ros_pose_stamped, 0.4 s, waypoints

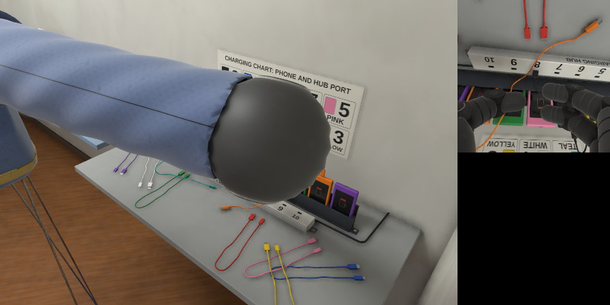R 689 -415 1015, 56 12 -82, -17 98 2, 18, tips 0 -21 159, 15 19 160, -15 20 160. Base. Camera 39 -950 1661, 58 61 -54, 73 -69 1
pose: {position: {x: 0.6889, y: -0.4154, z: 1.0149}, orientation: {x: -0.079, y: 0.951, z: 0.036, w: 0.295}}
gripper: {position: 0.0182}
thumb: {thumb_x: 0.0000, thumb_y: -0.0212, thumb_z: 0.1586}
index: {index_x: 0.0152, index_y: 0.0193, index_z: 0.1597}
middle: {middle_x: -0.0152, middle_y: 0.0199, middle_z: 0.1601}
base: {forward: 0.0000, left: 0.0000, turn_left: 0.000}

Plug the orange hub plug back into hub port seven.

pose: {position: {x: 0.6745, y: -0.3877, z: 1.0003}, orientation: {x: -0.435, y: 0.880, z: -0.027, w: 0.190}}
thumb: {thumb_x: 0.0000, thumb_y: -0.0211, thumb_z: 0.1594}
index: {index_x: 0.0152, index_y: 0.0192, index_z: 0.1598}
middle: {middle_x: -0.0152, middle_y: 0.0201, middle_z: 0.1605}
